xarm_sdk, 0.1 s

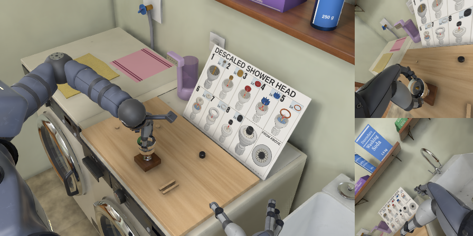R 457 -273 315, 50 86 -10, 86 -51 -7, 96, tips 15 -12 123, 21 106 124, 4 106 125, -13 107 122, -28 104 102. L 495 183 123, 0 -1 -100, -61 -79 1, 53, tips 15 -12 124, 24 -80 125, 6 -81 125, -10 -43 56, -22 -42 51. Camera 88 -569 930, 44 63 -64, 82 -57 0
right.set_servo_cartesian([457.5, -272.8, 315.5, -145.8, -83.3, 25.3])
right.set_gripper_position(850)
right.move_thumb(15.0, -12.0, 123.1)
right.move_index(21.1, 105.6, 124.2)
right.move_middle(3.9, 106.3, 125.3)
right.move_ring(-12.5, 106.7, 121.6)
right.move_little(-28.1, 104.3, 102.2)
left.set_servo_cartesian([495.4, 182.9, 123.2, 179.6, -0.2, -37.8])
left.set_gripper_position(473)
left.move_thumb(15.4, -11.9, 124.2)
left.move_index(23.5, -80.1, 125.2)
left.move_middle(6.3, -80.5, 124.9)
left.move_ring(-10.1, -43.1, 55.8)
left.move_little(-21.9, -41.9, 50.9)

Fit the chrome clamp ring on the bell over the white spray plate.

right.set_servo_cartesian([457.4, -272.8, 315.5, -146.0, -83.3, 25.5])
left.set_servo_cartesian([494.7, 183.4, 118.1, 179.6, -0.2, -37.8])
left.set_gripper_position(344)
left.move_thumb(16.1, -26.3, 122.6)
left.move_index(22.9, -71.9, 124.6)
left.move_middle(6.3, -73.3, 123.4)
left.move_ring(-10.2, -43.4, 55.6)
left.move_little(-21.2, -41.1, 51.4)
